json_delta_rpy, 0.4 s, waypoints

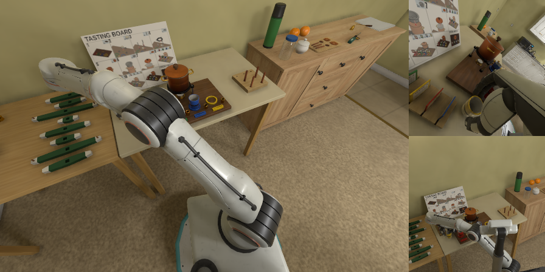R 582 392 57, 0 0 -100, 29 -96 -1, 65, tips 22 23 177, 33 110 179, 9 110 178, -14 57 93, -31 55 84. Base. Camera 13 146 614, 57 -10 -82, -17 -99 0

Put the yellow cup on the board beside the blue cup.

{"arm": {"position": {"x": -0.1, "y": 0.2, "z": -2.3}, "rotation": {"roll": 0.1, "pitch": -0.1, "yaw": 0.0}, "grip": 0.46, "thumb": {"thumb_x": 0.1, "thumb_y": 2.9, "thumb_z": 0.0}, "index": {"index_x": 0.0, "index_y": -2.9, "index_z": 0.0}, "middle": {"middle_x": 0.0, "middle_y": -2.5, "middle_z": 0.0}, "ring": {"ring_x": -0.1, "ring_y": 0.2, "ring_z": -0.5}, "little": {"little_x": 0.1, "little_y": 0.4, "little_z": -0.2}}, "base": {"forward": -0.2, "left": 0.0, "turn_left": 0.0}}
